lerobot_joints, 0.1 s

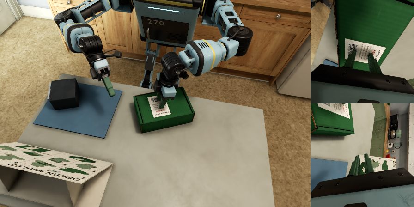R joints 102 41 -68 96 67 -46 106, 667 -113 1069, 65 57 -50, 38 33 87, 14. L joints 122 20 -95 75 97 -79 -8, 602 73 986, 10 -14 -99, 89 45 3, 36. Torso joints 421. Base. Camera 1141 138 1714, -58 -9 -81, -21 98 3
{"right_j1.pos": 102.0, "right_j2.pos": 41.1, "right_j3.pos": -68.1, "right_j4.pos": 96.5, "right_j5.pos": 67.4, "right_j6.pos": -45.5, "right_j7.pos": 105.7, "right_grip.pos": 13, "left_j1.pos": 122.0, "left_j2.pos": 20.0, "left_j3.pos": -94.7, "left_j4.pos": 75.5, "left_j5.pos": 96.8, "left_j6.pos": -79.5, "left_j7.pos": -8.4, "left_grip.pos": 32, "t1.pos": 421.1, "forward.pos": 0.0, "left.pos": 0.0, "turn_left.pos": 0.0}

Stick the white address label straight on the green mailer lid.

{"right_j1.pos": 102.0, "right_j2.pos": 41.1, "right_j3.pos": -68.0, "right_j4.pos": 96.6, "right_j5.pos": 67.4, "right_j6.pos": -45.6, "right_j7.pos": 105.7, "right_grip.pos": 13, "left_j1.pos": 123.1, "left_j2.pos": 20.8, "left_j3.pos": -95.2, "left_j4.pos": 79.9, "left_j5.pos": 97.1, "left_j6.pos": -79.0, "left_j7.pos": -4.8, "left_grip.pos": 32, "t1.pos": 420.7, "forward.pos": 0.1, "left.pos": 0.0, "turn_left.pos": 0.0}
